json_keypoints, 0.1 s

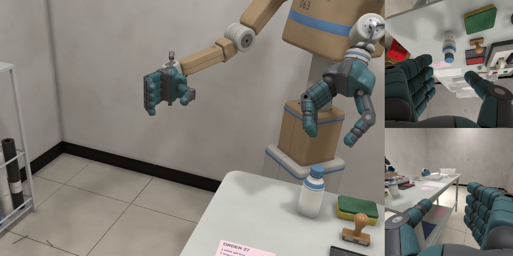R 684 54 149, 42 91 0, 91 -42 -1, 77, tips 0 -53 181, 43 50 184, 14 50 184, -14 50 184, -43 50 184. L 438 513 221, 49 30 -82, -52 85 0, 70, tips 0 50 180, 43 -46 183, 14 -46 183, -14 -46 183, -43 -46 183. Camera 1120 1140 638, -39 -80 -45, -91 41 5
{"right": {"points": [633.4, -54.5, 149.9, 640.5, 74.7, 150.0, 728.1, 33.6, 148.9], "thumb": [0.0, -52.7, 180.8], "index": [42.7, 49.8, 183.6], "middle": [14.2, 49.8, 183.6], "ring": [-14.2, 49.8, 183.6], "little": [-42.7, 49.8, 183.6]}, "left": {"points": [379.0, 476.5, 319.1, 414.5, 550.9, 221.0, 461.2, 474.2, 220.9], "thumb": [0.0, 49.5, 180.3], "index": [42.7, -46.1, 183.3], "middle": [14.2, -46.1, 183.3], "ring": [-14.2, -46.1, 183.3], "little": [-42.7, -46.1, 183.3]}}

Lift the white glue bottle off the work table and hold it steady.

{"right": {"points": [633.5, -55.2, 150.0, 640.2, 74.2, 150.1, 728.5, 32.8, 149.0], "thumb": [0.0, -53.1, 180.8], "index": [42.7, 50.3, 183.6], "middle": [14.2, 50.3, 183.6], "ring": [-14.2, 50.3, 183.6], "little": [-42.7, 50.3, 183.6]}, "left": {"points": [382.7, 478.6, 320.1, 411.6, 552.3, 219.5, 461.9, 478.1, 219.5], "thumb": [0.0, 49.8, 180.5], "index": [42.7, -46.2, 183.2], "middle": [14.2, -46.2, 183.2], "ring": [-14.2, -46.2, 183.2], "little": [-42.7, -46.2, 183.2]}}
